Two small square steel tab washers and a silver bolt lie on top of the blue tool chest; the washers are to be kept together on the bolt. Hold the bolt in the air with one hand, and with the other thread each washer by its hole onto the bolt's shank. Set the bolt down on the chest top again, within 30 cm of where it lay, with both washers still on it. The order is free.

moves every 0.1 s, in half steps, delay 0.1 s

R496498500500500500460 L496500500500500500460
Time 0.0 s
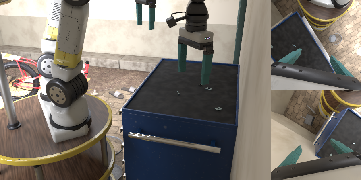C525 R545587456500600500457500590110e458516471 L511572576500600500457500590110e423515574

R504506508500500500460 L502508494500510500460
R514516520500500500460 L514524482500524500460
R526530534500502498500 L526542468500540500460
R537540546 L535558456500556500460
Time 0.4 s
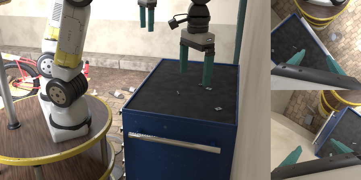C525 R547590459500600500457500590102e459517470 L513576573500600500469500595072e425515574

R543548553502502498460 L541566449500566498470
R545550557502502498471 L541570447500568498500
R545548555 L541570447500568500500
R545548555500502496500 L541570447500568500500
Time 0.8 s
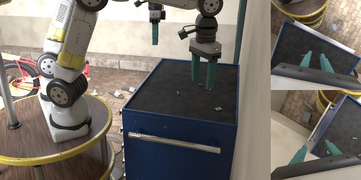C525 R557601470501600501459500591070e468520470 L523590562500600501518499598034e434518573

R545550555 L541568447498566500500
R545550555502502496500 L541568447498566498500
R545550557 L541568447500568498500
R545550557 L541568447500568498500
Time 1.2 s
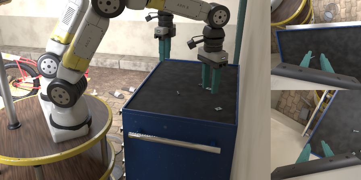C525 R568612482503600501460500592042e479525471 L533606550500600500564500577034e446524571

R545550555500502498500 L543568447498568500500
R545550555 L541570449500568500500
R539552549502502496500 L537572453500566498500
R533556542502502496500 L531572458498562498500
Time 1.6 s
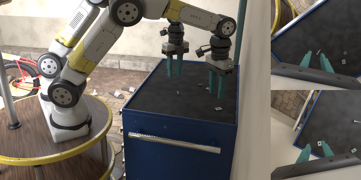C525 R579624495503600501461500592042e491532474 L543622538499600501594501534034e461533568

R520550528 L522560472498548498500
R508536514 L508544488500528498500
R500518504 L500524496500512498500
hold
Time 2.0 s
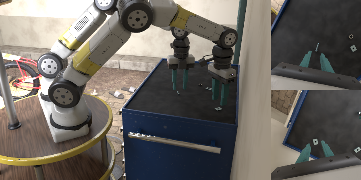C525 R583634500504600502462500592042e498537477 L547634533500600500600500504034e469540567

hold
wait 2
R496498502
R494496502 L496496502
hold
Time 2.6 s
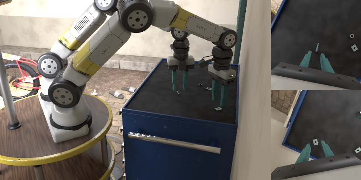C525 R583635500505600502462500592042e499538477 L547635533500600500600500504034e469541567

L496498502
hold
hold
R498520500500502498500 L496520502
R498542500e518518494 L496542502
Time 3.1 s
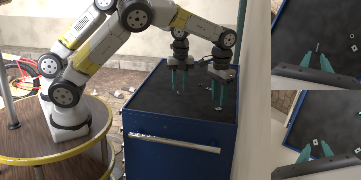C525 R583634500505600502462500592042e498537477 L547635533500600500600500504034e469541567

R498538500 L498538502
R498522500 L498522500
R496508500 L496508500
L496502500
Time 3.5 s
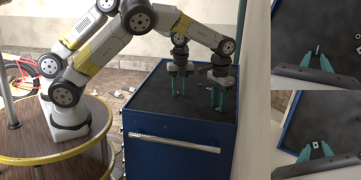C525 R583642500505600502463500593042e500540476 L547642533500600500600500504034e471543567

hold
hold
R498500500 L498500500
R498502500 L498502500
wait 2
R498500500500500500460 L498502500500500500466
R498500500500500500460
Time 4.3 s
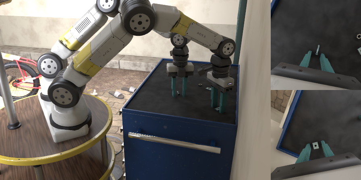C525 R583643500505600502463500593042e501540476 L547643533500600500600500504034e471543567

R498500502500500500460
R498500502500500500460
L496500502
R496500502
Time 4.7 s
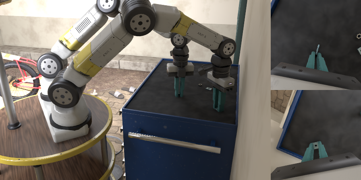C525 R583643499505600502463500593018e501540476 L547643533500600500600500504010e471543567

hold
hold
R496490502 L496486500492488500500
R496478502500502500500 L496470498484472502500
R496462504500504500500 L498466496474450506500
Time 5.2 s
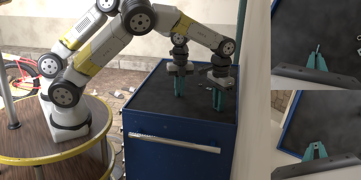C525 R583641500505600502463500593018e500540476 L547641533500600496599501511010e471542568

R492454506500506500500 L500472496466434512500
R488448516500510500500 L500474496460428519500
R482446524500512500500 L500474496460428523500
R478450532500512500500 L500474498462432529500
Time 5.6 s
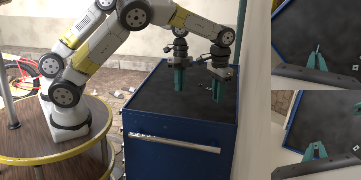C525 R581632502505600502468500595018e497536477 L547635532497595470582519554010e469542576

R474456536500514500500 L502474500462434535500
R475460540500514500500 L504476502461436541500
R473462540500512500500 L504476504463438543500
R473462540500512500500 L504478506463442549500
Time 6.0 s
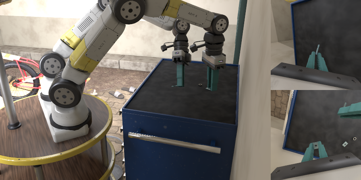C525 R576622510505600501478500598018e492532481 L548630532495582442537555575010e469545585

R471462542500512502500 L506478508463446553500
R473462542500514502500 L506480510465450556500
R473464542500514500500 L506482510465454560500
R471464542500512500500 L508482512465458564500
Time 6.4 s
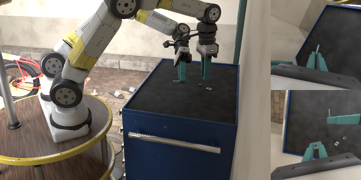C525 R571614519505600501488500599018e488528485 L550625534493560421479577560010e472552593

R471464542500512500500 L508482514465462566500
R471466542500514500500 L508484514465468568500
R471468544500514500500 L508486516465474572500
R469474546500512500500 L508486514465480574500
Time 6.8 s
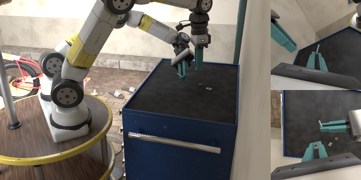C525 R565607529505600500498500600018e484525488 L553622537492533406428564528010e476562600

R469480546500512500500 L508486516465484574500
R469488546500510500500 L508488516467490572500
R471496542500508500500 L506488514469496566500
R478506532 L504490510477498548500
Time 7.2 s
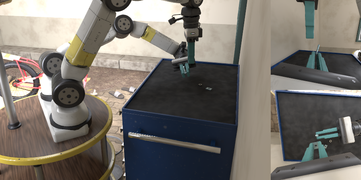C525 R559604539505600499507500600018e481523492 L555619540492504400402519509010e481576604

R484512520 L502494506486500530500
R490512510502500500500
R496508504 L498498500498500504500
R498504500 L498498500500500500500
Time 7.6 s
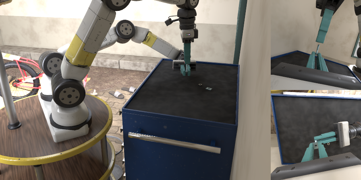C525 R556606543505600500508500600018e480523494 L556618542492493401400500508010e483583605

hold
hold
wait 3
L496498496
hold
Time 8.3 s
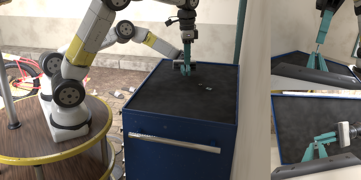C525 R556607543505600500508500600018e480523494 L556618542492493401400500508010e483583605

hold
hold
R498500498
R496502498
R494502498
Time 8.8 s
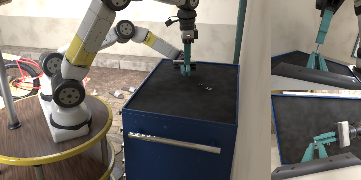C525 R556607543505600500508500600018e480523494 L556618541492493401400500508010e483583605

R494502500
R496504500
R496506500
R498508498
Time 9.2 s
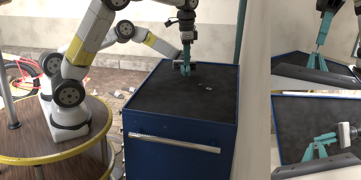C525 R556608543505600500508500600018e480523494 L556618541492493401400500508010e483583605

R498508498
R498508500
R498508500
R498508500
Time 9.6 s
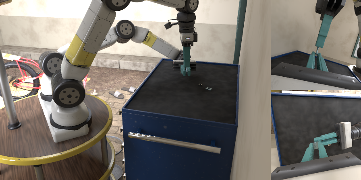C525 R556610543505600500508500600018e480523494 L556618541492493401400500508010e483583605

R498508500e514508498
R498508500
R498508500
R498508500
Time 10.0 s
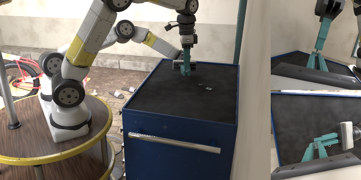C525 R556612543505600500508500600018e481524493 L556618541492493401400500508010e483583605

R498508498
R498508498
R498508500
R498506500
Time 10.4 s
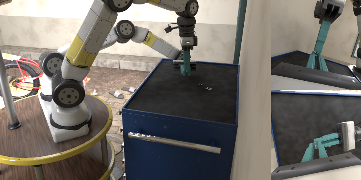C525 R556614543505600500508500600018e482524493 L556618541492493401400500508010e482583605

hold
hold
R496498500
hold
hold
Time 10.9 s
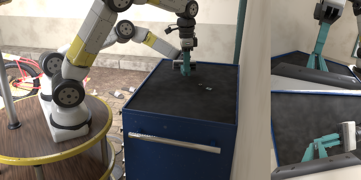C525 R556615543505600500508500600018e482524493 L556618541492493401400500508010e482583605

R498498500500500500516
hold
hold
hold
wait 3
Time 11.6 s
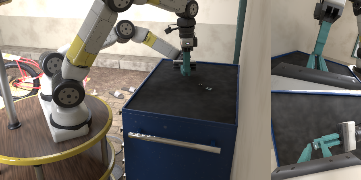C525 R556615543505600500508500600034e482524493 L556618541492493401400500508010e483583605

hold
R498472500500500500508
R502448500500502500500
R532448506500512500500
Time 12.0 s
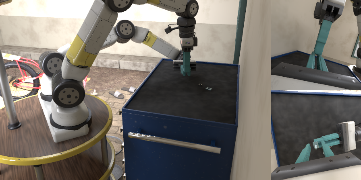C525 R556613543505600500508500600042e482524493 L556618541492493401400500508010e482583605

R564468513500522502500
R580508517502532504500
R578548517502538502500 L498500500
R568574513500542502500
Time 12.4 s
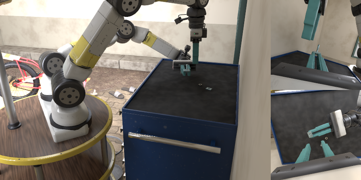C525 R568607545504600500523499597042e491530498 L556618541492493401400500508010e483583605

R556586511500542502500
R546594509502540502500
R536592508502538502500
R520572504500526500500
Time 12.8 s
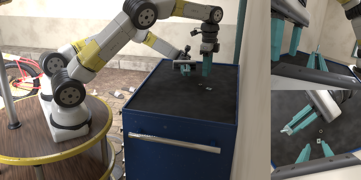C525 R582625548501600500552500585042e504543506 L556618541492493401400500508010e482583605

R506548502500514500500
R498522500
hold
hold
